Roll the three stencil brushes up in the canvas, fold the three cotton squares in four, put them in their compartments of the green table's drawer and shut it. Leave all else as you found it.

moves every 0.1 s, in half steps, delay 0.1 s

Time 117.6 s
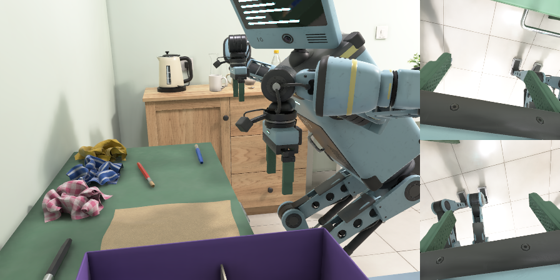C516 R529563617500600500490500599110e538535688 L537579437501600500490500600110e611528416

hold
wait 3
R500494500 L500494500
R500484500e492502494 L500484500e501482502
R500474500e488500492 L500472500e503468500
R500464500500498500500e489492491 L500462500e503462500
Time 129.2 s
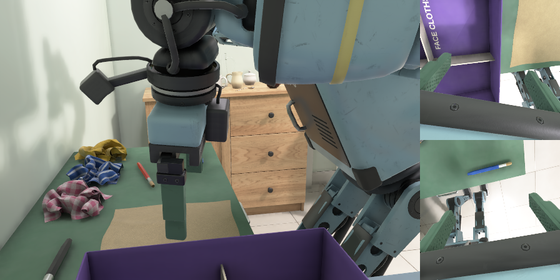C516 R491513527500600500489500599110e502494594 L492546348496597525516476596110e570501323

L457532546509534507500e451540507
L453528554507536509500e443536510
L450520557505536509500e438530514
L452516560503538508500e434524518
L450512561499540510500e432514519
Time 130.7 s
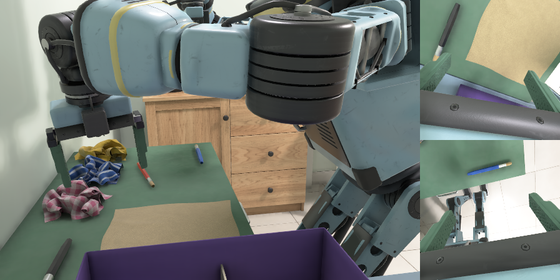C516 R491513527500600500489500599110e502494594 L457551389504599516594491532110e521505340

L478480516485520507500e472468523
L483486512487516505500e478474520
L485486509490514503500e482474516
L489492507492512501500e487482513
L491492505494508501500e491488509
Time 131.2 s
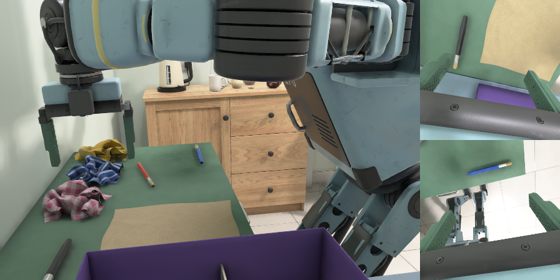C516 R491513527500600500489500599110e502494594 L451547393501600503599499515110e514497346

L496494502e498490504
Le500498500
L500498500
hold
hold
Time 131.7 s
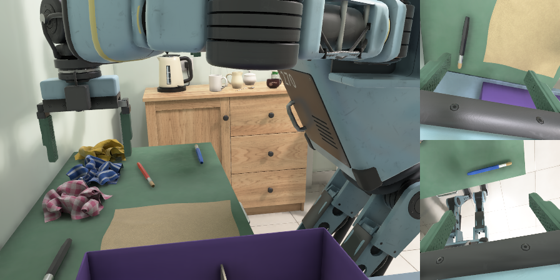C516 R491514527500600500489500599110e501494594 L450546393501600500599499511110e512495347

hold
R500500498
R503502494498500498500
R507504491494502495500
R509504487490502495500
R512504481489504493500e506500505
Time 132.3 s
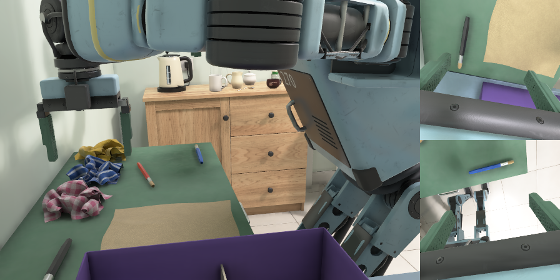C516 R491514526502600497490503599110e502495594 L450546393500600500599500511110e512495347

R516504476487504491500e506498505
R519504472483506486500e506500503
R521504468481506484500e505506507
R524502462477508484500e508502505
R528498459476510482500e508504505
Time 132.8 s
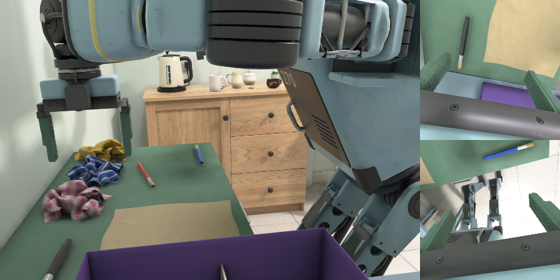C516 R496515518513598483496518598110e503495595 L450546393500600500599499511110e512495347

R531494455474512477500e508506505
R531490451472514473500e507508507
R531482449471518471500e511506509
R531476449471520467500e511506509
R529470447469522465500e511504507
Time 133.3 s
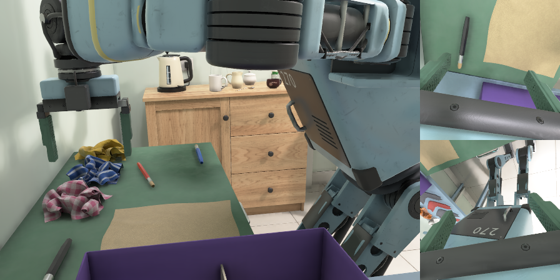C516 R504513506528587459513539591110e505497597 L450546393501600500599499511110e512495347

R525464446468524461500e511508507
R519454448468526459500e513512511
R511448449468530455500e513510509
R501444452469532451500e515504510
R490440455469534449500e515506510
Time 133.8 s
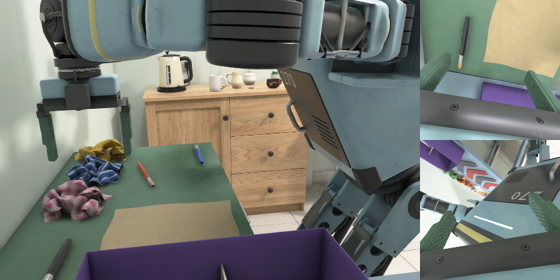C516 R511501491543552426555550567110e509499600 L450546393500600500599500511110e512495347

R480434460469536445500e515508510
R467434465470536441500e513508509
R455436471472538437500e513508509
R442440478472538435500e511506507
R429448485473540431500e511506507
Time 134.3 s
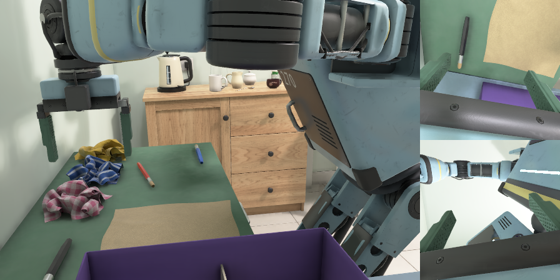C516 R504485481532512406590526534110e511500602 L450546393500600500599500511110e512495347

R416462494477540429500e511510509
R405476505479542430500e513506509
R398492512481544428500
R396512518483544426500 L500502500
R397532524483542424500
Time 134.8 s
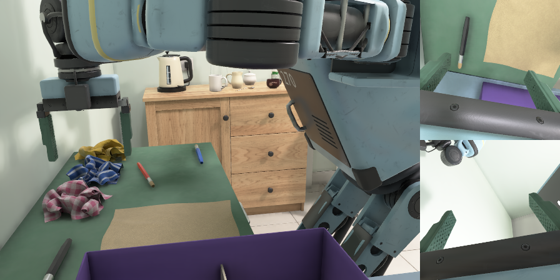C516 R481476480491483402593464497110e514501603 L450546393500600500599500511110e512495347

R403552529486542422500
R412570532490542421500e500504498
R424588535494540421500e500508500
R438604536496540421500
R456612540499540424500
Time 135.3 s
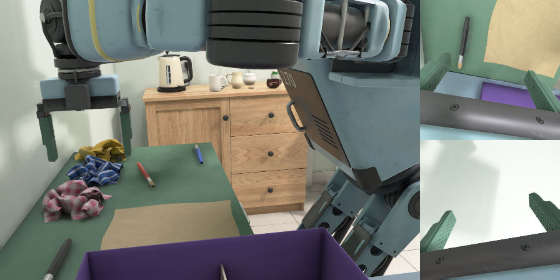C516 R456491488445497417539411477110e515503604 L450546393500600500599500511110e512495347

R474620544503538426500
R491622547507536430500
R507622549511536433500
R523618551514534435500
R537608550516532439500
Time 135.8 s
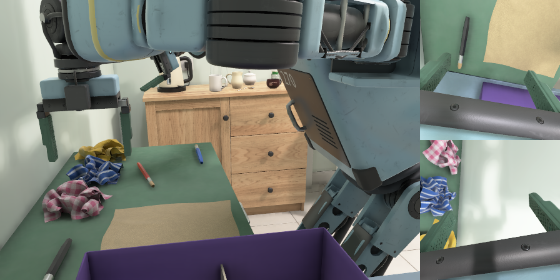C516 R450523500433544441465410473110e515504604 L450546393500600500599500511110e512495347

R547600551518530441500
R555588550517526445500
R562578548519524450500
R566566547521522454500
R564554544520518458500
